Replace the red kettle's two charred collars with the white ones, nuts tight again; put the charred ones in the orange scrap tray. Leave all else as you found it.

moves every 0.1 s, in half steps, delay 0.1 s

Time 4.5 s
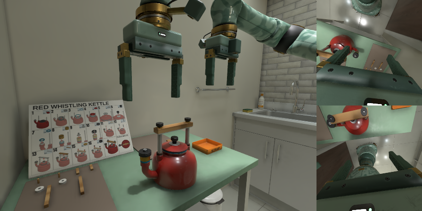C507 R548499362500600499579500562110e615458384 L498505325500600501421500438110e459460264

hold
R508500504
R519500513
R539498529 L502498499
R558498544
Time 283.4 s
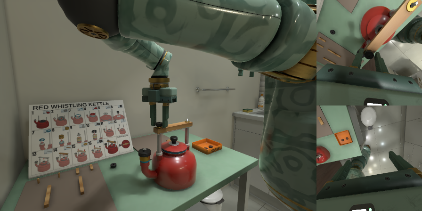C507 R625486458499600502585500553110e694434431 L500533371500600500595500468033e480470302

L499500498498388501500
L499500498498386501500
L502500499501384502500e501502502
L502500499501386502500
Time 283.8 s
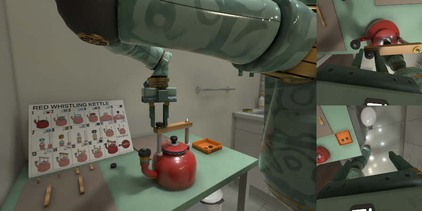C507 R625486458499600502585500553110e694434431 L500533371500600500587500548033e480472302

L500498500500386500500
L499500498500384500500
L500500500498386501500
L502498499498386501500
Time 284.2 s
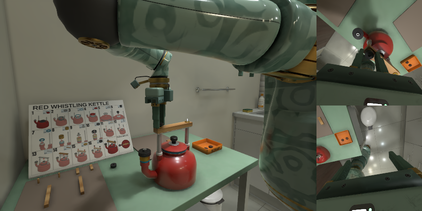C507 R625486458499600502585500553110e694434431 L500533371500600500532500595033e480473302

L502498499500388500500e498504501
L499500498500386500500
L499500498500386500496
L500500500498386501500
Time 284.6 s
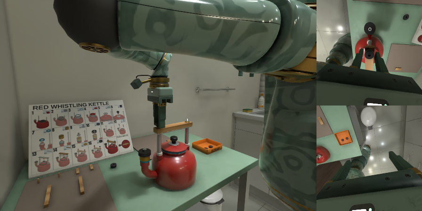C507 R625486458499600502585500553110e694434431 L500533371500600500443500582030e480475302

L500500500498394501496e498502501
L502500499500432500500
L502498499500474500496
L500498500500496500500
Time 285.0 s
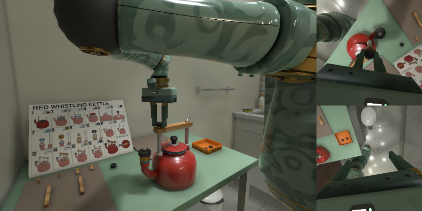C507 R625486458499600502585500553110e694434431 L500533371500600500410500544025e479476302

L500498500500500500496
hold
L500498500500502500496
hold
hold
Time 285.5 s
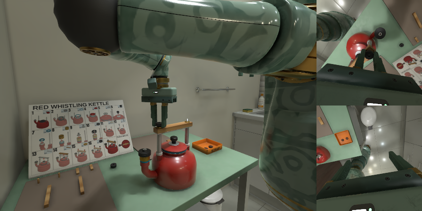C507 R625486458499600502585500553110e694434431 L500533371500600500410500544024e479476302

L500498500500546500490
L500498500502592499500
L500498500502612499500
L500498500500614500500
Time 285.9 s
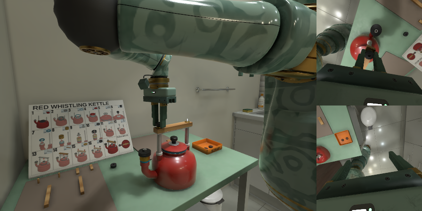C507 R625486458499600502585500553110e694434431 L500533371500600500436500577024e479475302

Re498500501 L500498500500616500500e501486502
L502498499502616499500
L502498499502614499500
L502498499502614499500
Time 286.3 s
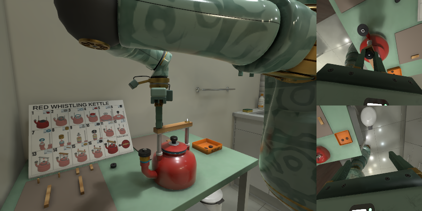C507 R625486458499600502585500553110e694434431 L500533371500600499525501597024e480473302

L502498499502614499500
L502498499502614499500e503488497
L502498499501614497500
L502500499501616497500
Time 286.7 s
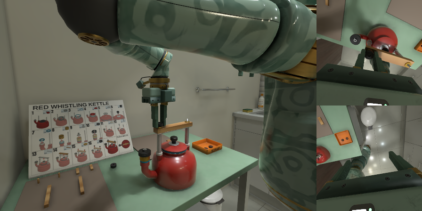C507 R625486458499600502585500553110e694435431 L500533371499600500588501547024e480471302

L502500499499616498500
L502500499499616498500
L499500498501614497500
L499500498501614497500e503488497
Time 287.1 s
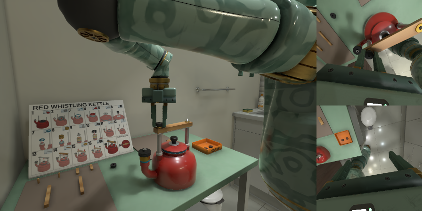C507 R625486458499600502585500553110e694435431 L500533371499600500594501466024e480471302

L500500500499614498500
L500500500500610500500
L500500500500590500500
L500500500500570500500
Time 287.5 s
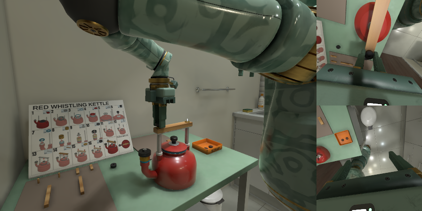C507 R625486458499600502585500553110e694435431 L500533371500600500544500410024e480469302

L499500498500560500500
L500500500500556500500
L500500500500556500500
L500500500500556500500
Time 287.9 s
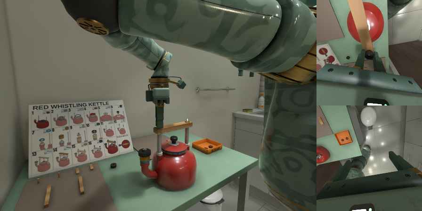C507 R625486458499600502585500553110e694435431 L500533371500600500503500400024e480468302

L500500500500542500500
L500500500500528500500
L500500500500522500500
L500500500500520500500
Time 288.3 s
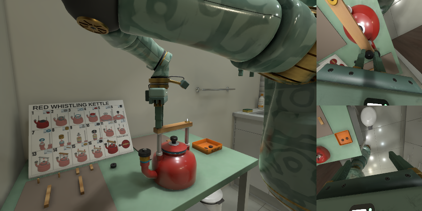C507 R625486458499600502585500553110e694435431 L500533371500600500480500402024e480468302

L500500500500520500500
L500500500500498500500
hold
hold
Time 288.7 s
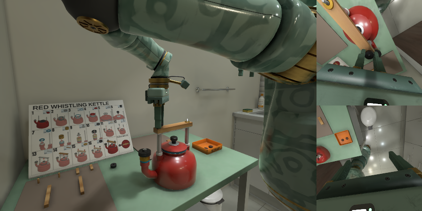C507 R625486458499600502585500553110e694435431 L500533371500600500477500403023e480468302

hold
hold
L500500500500500500515
hold
hold
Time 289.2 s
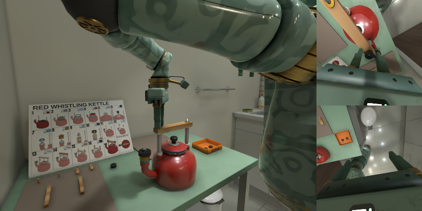C507 R625486458499600502585500553110e694435431 L500533372500600500477500403038e480468302

hold
L502482499
L498464501500496500500
L478450509500478500500
L454450521500454500504
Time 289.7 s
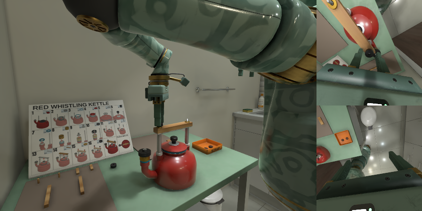C507 R625486458499600502585500553110e694435431 L500528372500600500479500402038e481466302

L433478532500430500500
L418514539500412500500
L416548540498404501500
L421566536499404503500
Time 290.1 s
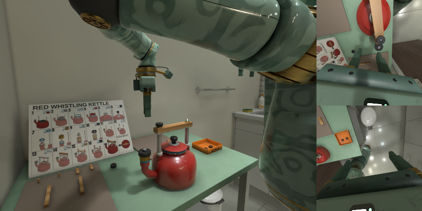C507 R625486458499600502585500553110e694435431 L485526379501600500533500406042e480467308

L430576531501404502500e493524538
L434580530501404502500
L436582529501404502500
L436584529501406502500
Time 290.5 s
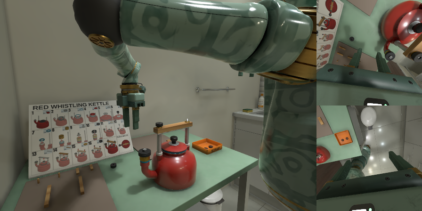C507 R625486458499600502585500553110e694435431 L470542386501600499586499449042e479473317

L436584529501406504500
L438586529501406504500
L443586527501416502500
L452584522501428502500
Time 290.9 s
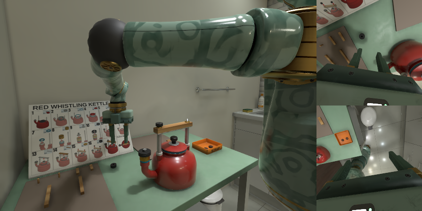C507 R625486458499600502585500553110e694435431 L457560392501600499599499514042e479483328

L469570514501454502500
L485550507501478502500
L496526501
hold
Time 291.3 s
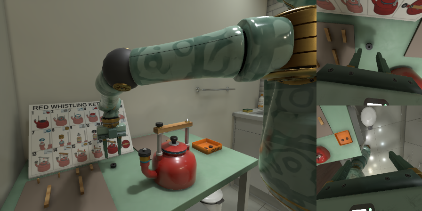C507 R625486458499600502585500553110e694435431 L452573394501600499591500541042e481490335

L500500500503500501500
hold
hold
hold
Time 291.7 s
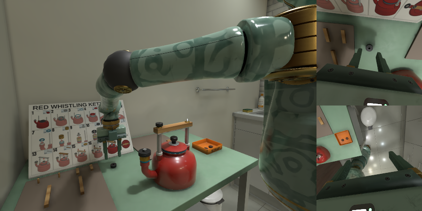C507 R625486458499600502585500553110e694435431 L452573394500600500591500542042e481490334

hold
L500512500500500500496
L498526501
L499540503
L501546502
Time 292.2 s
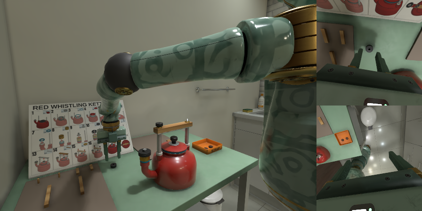C507 R625486458499600502585500553110e694435431 L451577394501600500591500542038e482493336

L502538499
L500524500
hold
L499502498
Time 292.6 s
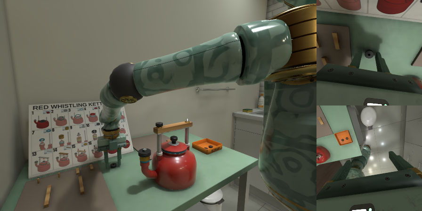C507 R625486458499600502585500553110e694435431 L451584395501600500591500542038e483497338

hold
L500500500500500500496
hold
hold
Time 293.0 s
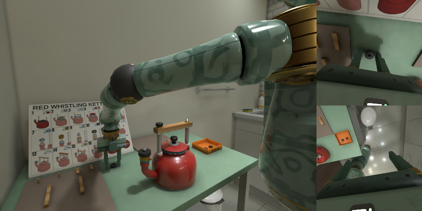C507 R625486458499600502585500553110e694435431 L451584395501600500591500542038e483497338

hold
hold
L501498497501500502496
hold
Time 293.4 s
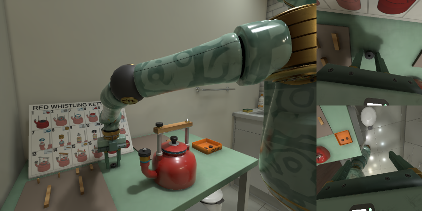C507 R625486458499600502585500553110e694435431 L451584395500600500591500542030e483497338

L500498500500500500496
L500500500
L500500500500500500496
hold
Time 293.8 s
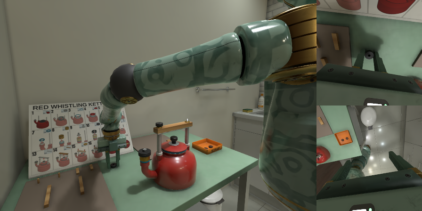C507 R625486458499600502585500553110e694435431 L451584395500600500591500542024e483497338

L499498498500500500496
hold
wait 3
L502482499
L504458499500498500500
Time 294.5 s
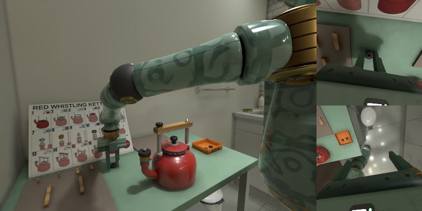C507 R625486458499600502585500553110e694435431 L451583394500600500591500542023e483496337

L514430498500486500500
L528410497499470498500
L546402498497452499500
L558402496497438499500
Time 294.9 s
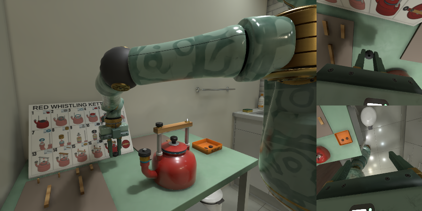C507 R625486458499600502585500553110e694435431 L457566394500600500581500559023e480486330

L564404496497432499500
L566404496499430498500
L566404496499428498500e499456477
L566406496497428499500e501458485
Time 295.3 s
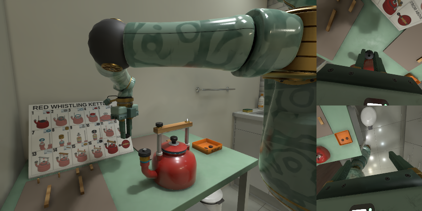C507 R625486458499600502585500553110e694435431 L470546394500600501542499591023e479477322

L566406496497430499500e502462487
L570408496497428499500e504464494
L578418496497426499500
L591430494497424499500
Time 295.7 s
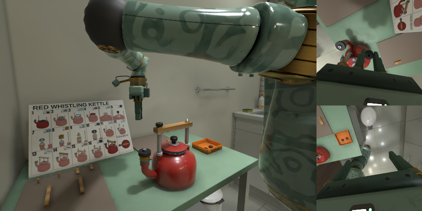C507 R625486458499600502585500553110e694435431 L482529393500600500498500600023e479471320

L601452495499426498500
L609470494499426498500
L611484493497428499500
L614488495497430499500
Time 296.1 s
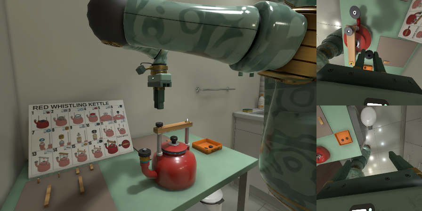C507 R625486458499600502585500553110e694435431 L506520392500600500442499581023e480467324

L614494495499432498500
L605504493499436498500
L576518494499454498500
L543528497499474498500
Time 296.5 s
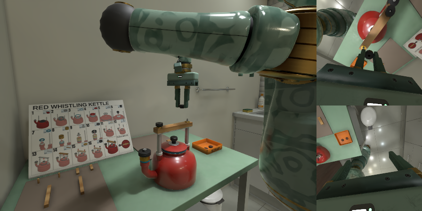C507 R625486458499600502585500553110e694435431 L527520391499600500413499550023e482469334

L518520498
L506508500
hold
hold
L500498500500498500500
